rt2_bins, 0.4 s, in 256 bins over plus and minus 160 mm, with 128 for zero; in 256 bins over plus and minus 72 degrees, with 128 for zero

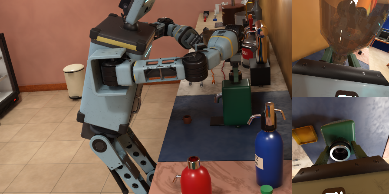R 536 2 230, -2 1 -100, 3 -100 -1, 67. L 447 162 306, 48 -88 0, -88 -48 2, 44. Base. Camera 514 -1745 889, -21 90 -38, 98 17 -13

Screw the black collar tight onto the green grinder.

0 128 128 129 129 127 213 99 128 128 128 128 128 128 164 128 128 128
